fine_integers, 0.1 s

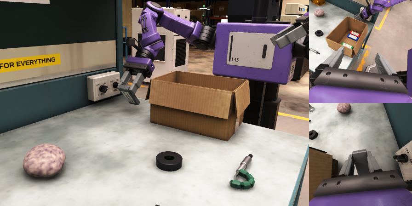R 667 -243 86, 75 5 -66, 7 -100 0, 40. L 451 168 259, 28 -76 -58, -94 -35 0, 94. Camera 1323 330 317, -78 -54 -31, -58 82 2
66730,-24253,8646,-28386,-1046,-12819,3962,45096,16832,25865,19799,-13776,10152,9400

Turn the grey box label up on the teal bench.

66232,-24125,9246,-26970,-978,-15434,3598,45073,16829,25888,19804,-13781,10163,9400
